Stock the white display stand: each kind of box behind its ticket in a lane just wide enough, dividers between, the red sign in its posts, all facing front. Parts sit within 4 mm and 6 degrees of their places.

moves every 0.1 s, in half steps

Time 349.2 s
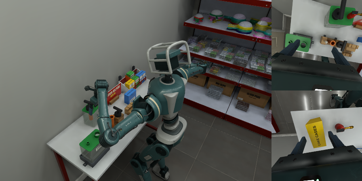C537 R570767635501600500459500409076e642709615 L440714486480597514556500583110e467695413

R498512500
R500510500
R500510500
R500512500
R500512500e496508501
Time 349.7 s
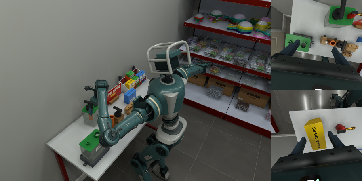C537 R570770635500600500460500409076e642709615 L440714485480597514556500583110e467695413

R500512500e500504500
R500510500e500502500
hold
R500502500
hold
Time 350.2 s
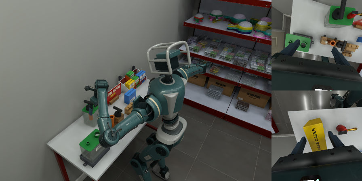C537 R570772635501600500460500409076e641709615 L440714486480597514556500583110e467695413

hold
R500500500500500500470
hold
hold
hold
hold
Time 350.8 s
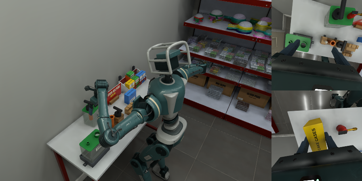C537 R570772635501600500459500409050e641709615 L440714486480597514556500583110e467695413

hold
hold
R500500500500500500496
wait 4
R484476499500490500500
R464452498500478500500
R432436495500460500500
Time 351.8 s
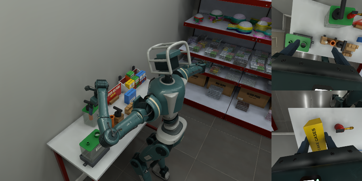C537 R567768635500600500466500406049e639709618 L440714486480597514556500583110e467695413

R406432492500446500500
R392432492500438500500
R388434491500436500500
R386436491500434500500
R386438493500434500500e380446553
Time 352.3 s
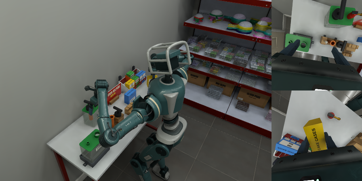C537 R543752633501600500514500401049e614699638 L440714486479597514556500583110e467695413

R385440495500434500500e380442539
R385442497500436500500
R382448505500442500500
R378456512500448502500
R378466524500456502500
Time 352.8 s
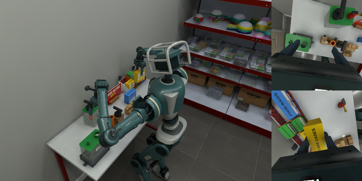C537 R509736634502600500569499427049e582686644 L440714486479597514556500583110e467695413

R381474535500464502500e387476487
R387484544500474500500
R399494548502482502500
R424502540
R452504531502498500500
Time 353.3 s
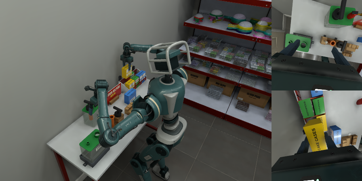C537 R481732644501600500583499444049e555683640 L440714486480597514556500583110e467695413

R479506517
R495508507
hold
hold
hold
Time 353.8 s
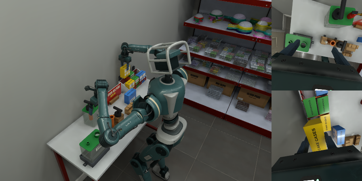C537 R479734646502600500583499444049e552684639 L440714486480597514556500583110e467695413

R500502500
R500504500
R500516502500500502500
R500528502
R500532502
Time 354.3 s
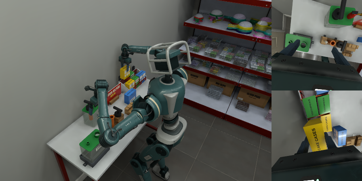C537 R479738646501600500583499444049e553686639 L440714486480597514556500583110e467695413

R500528500
R500524500
R500522500
R502524502
R503528505
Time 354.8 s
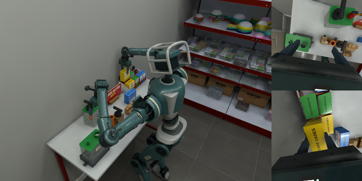C537 R479744647501600500583499444049e553689640 L440714486480597514556500583110e467695413

R503532505
R500534502
R498538498
R496540497
R496544499
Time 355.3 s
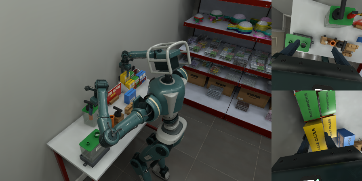C537 R479754647501600500583499444049e553693640 L440714486480597514556500583110e467695413

R498544502
R498536502e498512500
R500526500e498506500
R500514498e500502500
R500506498
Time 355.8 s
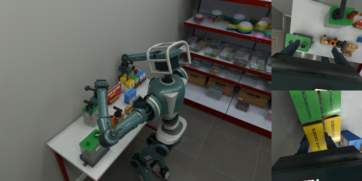C537 R478762647501600500583499444049e552696640 L440714486480597514556500583110e467695413

hold
hold
R500500500500500502510
R500500500500500500507
hold
hold
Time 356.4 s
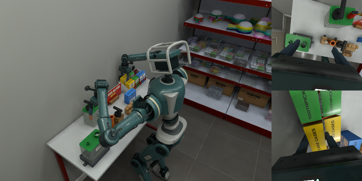C537 R478762647501600500583500444056e552696640 L440714486480597514556500583110e467695413

hold
hold
R500474500
R505448497
R524436476
R545444449
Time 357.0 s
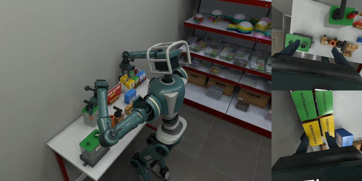C537 R480753645501600500583500444056e555692641 L440714486480597514556500583110e467695413

R551466415
R543492388498502500500e530482505
R527518373e506496501
R515536373e479502494
R506546379
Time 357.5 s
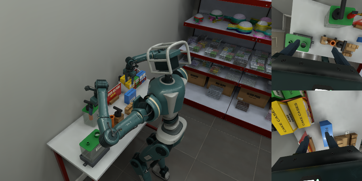C537 R489753617500600500582500443056e559689642 L440714485480597514556500583110e467695413

R504550393
R503542421
R502534452
R502522478498500502500
R501514494
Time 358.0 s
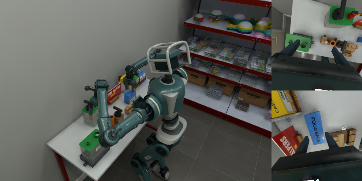C537 R490763599500600499582500443056e551692640 L440714486480597514556500583110e467695413

hold
hold
R498500500
hold
R500502500500500500520
R500504500
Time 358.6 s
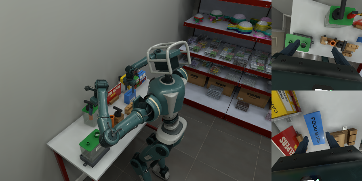C537 R490763599500600499582500443064e551693640 L440714486480597514556500583110e467695413

R500508500
R500512500
R500512500
R500512500502500500500
R500512500
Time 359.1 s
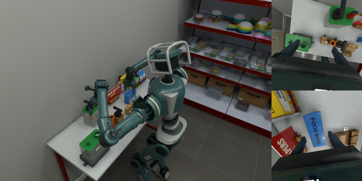C537 R490766599500600500582500443076e551694640 L440714486480597514556500583110e467695413

R500512500
R500512500
R500512500
R500512500
R500512500500502498500
